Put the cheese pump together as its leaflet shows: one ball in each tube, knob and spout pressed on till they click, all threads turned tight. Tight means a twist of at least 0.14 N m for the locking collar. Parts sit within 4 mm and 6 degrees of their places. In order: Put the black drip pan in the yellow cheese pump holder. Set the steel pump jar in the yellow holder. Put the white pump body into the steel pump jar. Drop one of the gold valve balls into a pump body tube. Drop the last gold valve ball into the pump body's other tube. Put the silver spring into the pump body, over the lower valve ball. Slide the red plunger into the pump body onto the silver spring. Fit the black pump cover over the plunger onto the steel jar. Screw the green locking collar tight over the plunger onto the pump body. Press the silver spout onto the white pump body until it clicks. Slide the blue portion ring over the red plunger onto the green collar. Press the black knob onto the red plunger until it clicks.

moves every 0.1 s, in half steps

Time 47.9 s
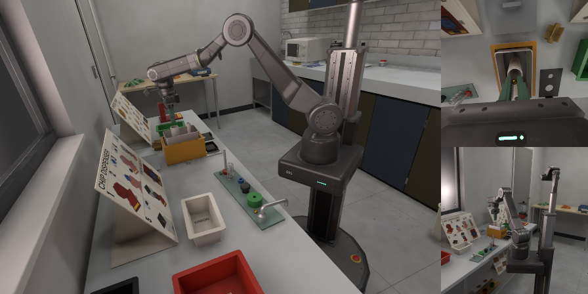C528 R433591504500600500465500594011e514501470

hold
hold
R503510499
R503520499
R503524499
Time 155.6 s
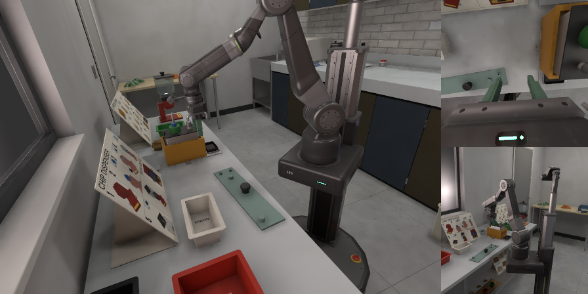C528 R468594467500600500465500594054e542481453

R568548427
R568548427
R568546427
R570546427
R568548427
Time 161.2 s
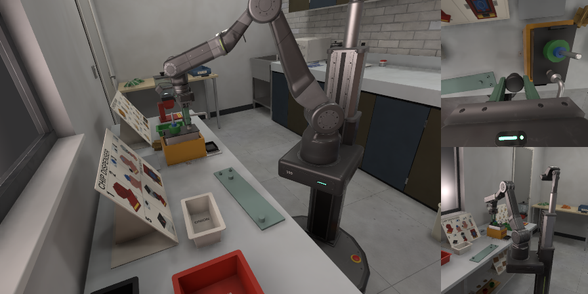C528 R452583484500600500465500594036e532486460

R436454571
R438456570
R443460565
R454474551
R470490534
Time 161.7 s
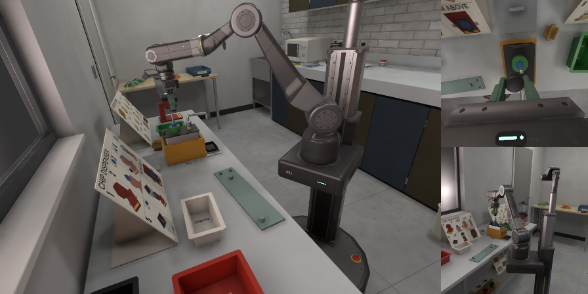C528 R435573501500600500465500594036e520495468

R486500520
hold
R502500501
hold
hold
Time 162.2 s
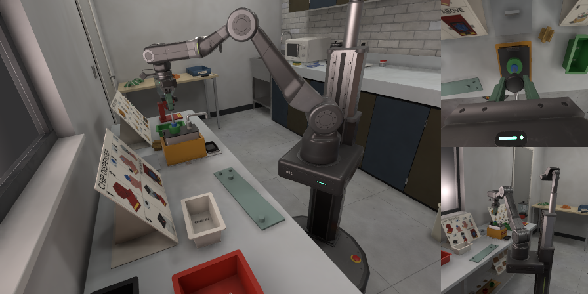C528 R433574504500600500465500594036e518497469

hold
hold
hold
R504498497
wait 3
R502508501
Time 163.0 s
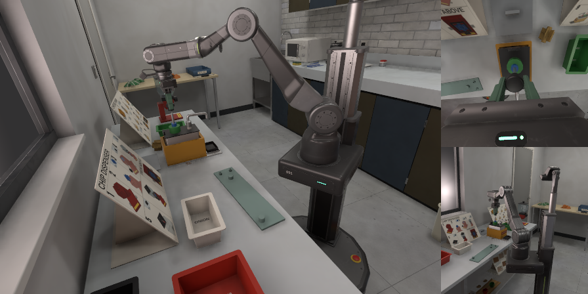C528 R433574503500600500465500594036e518497469

R502520501
R502524501
R502520501
R503518499
R503518499
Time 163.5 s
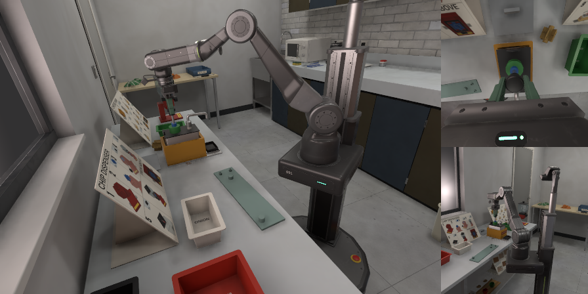C528 R433580504500600500465500594036e517498470

R503512499
hold
hold
R503514499
R503522499
R503524499
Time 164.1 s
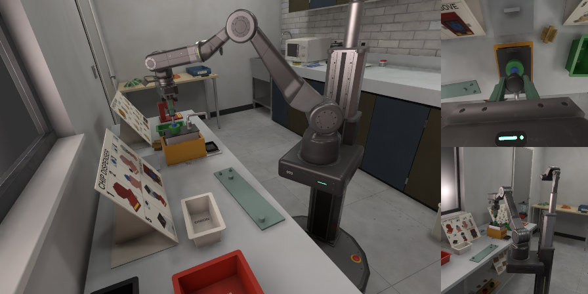C528 R433580504499600500465500594036e516498470

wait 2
R503514499
R503506499
R503498499
R503492499
hold
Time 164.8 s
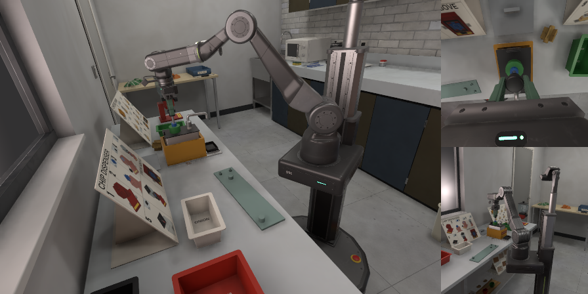C528 R433580504500600500465500594036e517499470

hold
R503500499
R503504499500500500520
hold
hold
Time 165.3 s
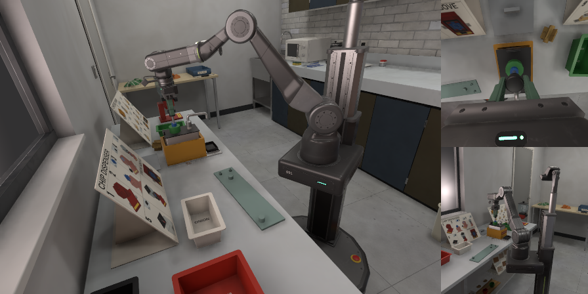C528 R433580504500600500465500594044e517498470

hold
hold
hold
R503482499
R505462498
R515438496
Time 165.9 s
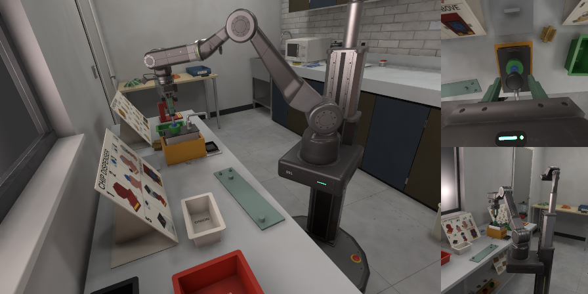C528 R433577504500600500465500594056e517498469

R531426491
R561434481
R586454471
R596470469
R588478472
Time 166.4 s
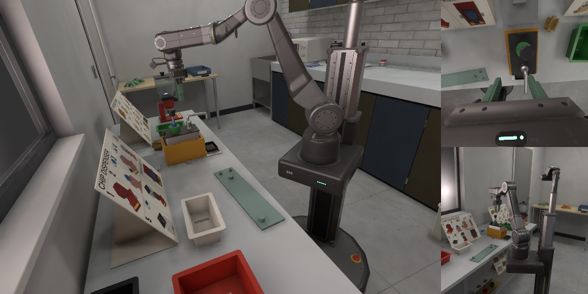C528 R450563499500600500465500594056e535485465

R564484478
R541490485
R521496493
hold
R503498499
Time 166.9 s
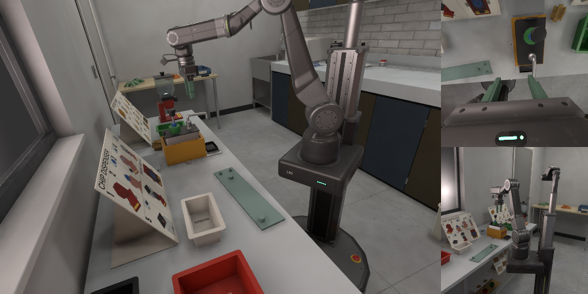C528 R460561496500600500465500594056e544480463

hold
hold
hold
hold
hold
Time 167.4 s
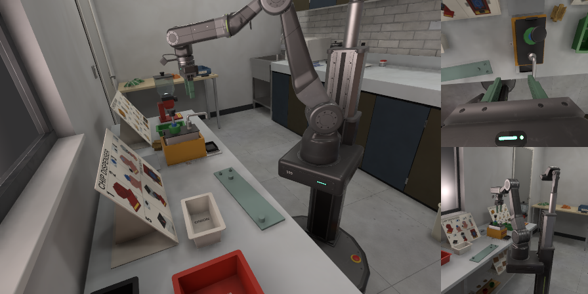C528 R460560496500600500465500594056e544480463

hold
hold
hold
hold
hold
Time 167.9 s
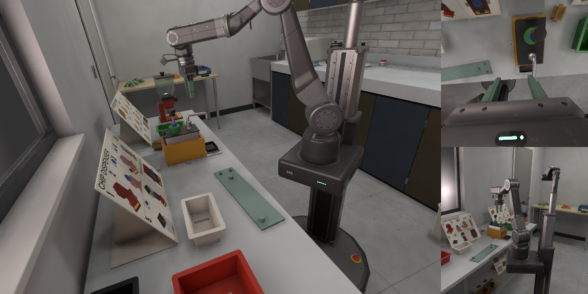C528 R460560496500600500465500594056e544480463

done
